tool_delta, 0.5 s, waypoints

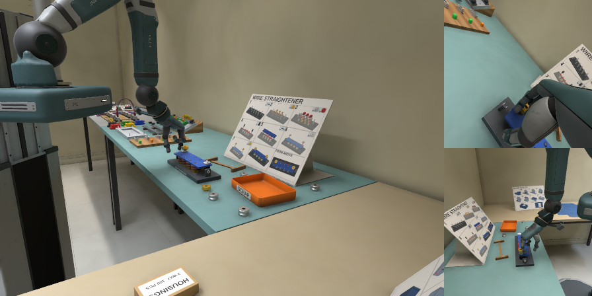R -182 261 1061, 0 100 0, 71 0 70, 23, tips 15 18 124, 17 69 125, 6 43 74. Base. Camera 331, 0 24 97, 100 0 0

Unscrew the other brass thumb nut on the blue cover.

R482494500500500506503t500501500i497506500m499500500 B500500500
